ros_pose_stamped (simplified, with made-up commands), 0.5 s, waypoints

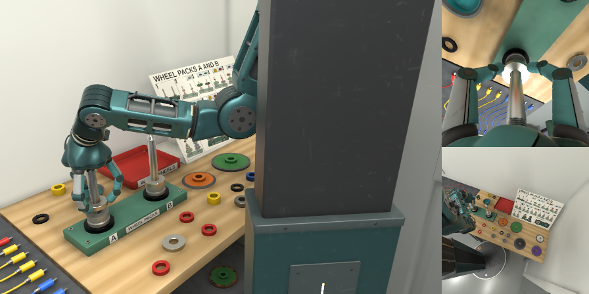R 100 429 94, 0 0 -100, -67 -74 0, 46, tips 0 -31 152, 28 16 152, -27 16 152. Base. Camera -628 198 541, 91 -6 -41, -7 -100 -1
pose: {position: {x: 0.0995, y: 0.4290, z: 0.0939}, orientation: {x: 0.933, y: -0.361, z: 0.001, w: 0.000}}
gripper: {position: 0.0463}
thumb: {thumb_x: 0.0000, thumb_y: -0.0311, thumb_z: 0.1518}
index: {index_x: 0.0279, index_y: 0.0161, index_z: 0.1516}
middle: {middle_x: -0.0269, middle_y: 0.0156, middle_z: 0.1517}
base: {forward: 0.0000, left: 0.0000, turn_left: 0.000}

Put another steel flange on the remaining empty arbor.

pose: {position: {x: 0.0995, y: 0.4290, z: 0.0984}, orientation: {x: 0.933, y: -0.361, z: 0.001, w: 0.000}}
gripper: {position: 0.0558}
thumb: {thumb_x: 0.0000, thumb_y: -0.0381, thumb_z: 0.1520}
index: {index_x: 0.0330, index_y: 0.0192, index_z: 0.1519}
middle: {middle_x: -0.0325, middle_y: 0.0187, middle_z: 0.1520}
base: {forward: 0.0002, left: 0.0000, turn_left: 0.000}
